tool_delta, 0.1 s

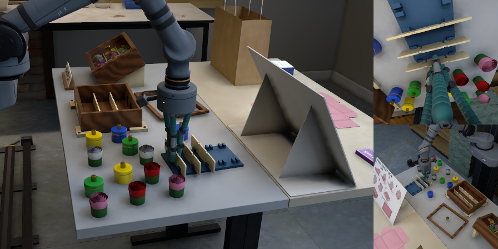R -3 603 1095, 0 100 0, 77 0 -64, 9. Base. Camera 1435, 2 42 91, 100 -5 0

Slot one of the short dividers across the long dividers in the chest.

R500500490500500500491
